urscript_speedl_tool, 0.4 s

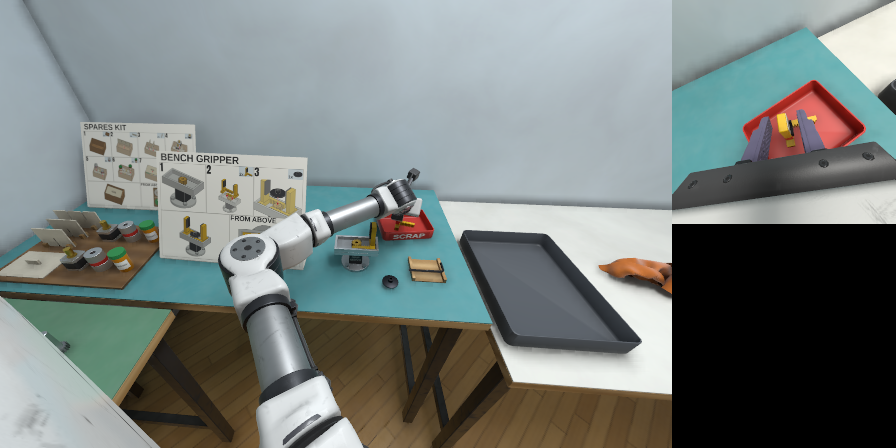R 205 463 679, 26 65 71, 94 0 -34, 36. Base. Camera 1388, 0 61 79, 100 0 0

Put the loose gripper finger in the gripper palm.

speedl(in_tool([0.018, -0.001, -0.030, 0.00, 0.00, 0.00]), a=5)
rq_move(173)
set_base([0.000, 0.000, 0.000])
